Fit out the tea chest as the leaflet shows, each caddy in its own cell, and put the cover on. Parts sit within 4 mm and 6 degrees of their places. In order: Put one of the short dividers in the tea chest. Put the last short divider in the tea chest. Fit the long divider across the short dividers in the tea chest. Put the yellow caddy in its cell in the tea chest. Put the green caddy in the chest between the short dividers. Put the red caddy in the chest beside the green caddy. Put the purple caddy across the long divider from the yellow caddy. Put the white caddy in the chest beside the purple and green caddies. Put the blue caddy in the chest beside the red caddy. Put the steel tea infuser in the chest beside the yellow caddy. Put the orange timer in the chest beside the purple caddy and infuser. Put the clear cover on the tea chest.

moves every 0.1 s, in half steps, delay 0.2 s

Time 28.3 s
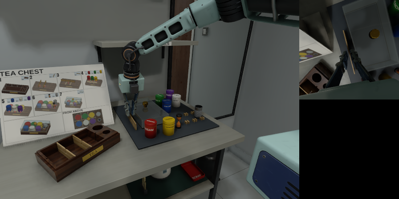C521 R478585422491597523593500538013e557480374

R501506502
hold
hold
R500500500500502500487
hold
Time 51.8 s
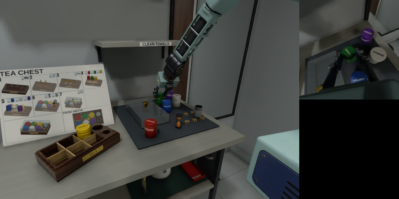C521 R516577468482573566596500526048e562463370

R449452483e438468462
R424480473
R410508462499504498500
R409518447
R412510432500504500500
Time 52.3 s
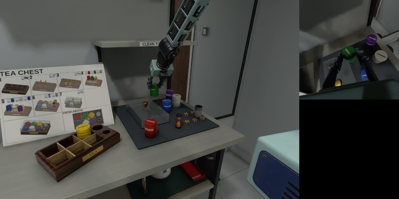C521 R503565463483573566597500526048e547455361

R422500420501504502500
R430492414
R437488411500502500500
R437486406500504500500
R439486405
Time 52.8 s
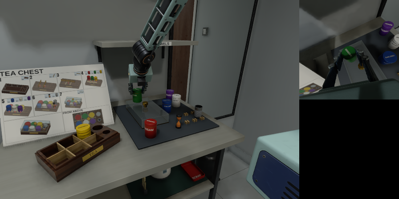C521 R483566446485573567597500523048e537453354

R437486406500504500500
R438486408
R439484410499504498500
R440484407
R440486407500504500500
